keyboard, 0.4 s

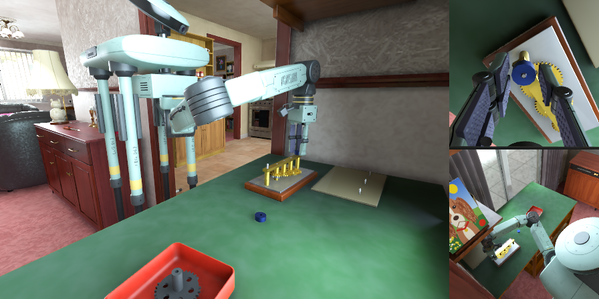R 251 187 720, 0 100 0, 25 0 -97, 32. Base. Camera 1083, 0 25 97, 100 1 0

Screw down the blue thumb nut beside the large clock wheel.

> s1 x19
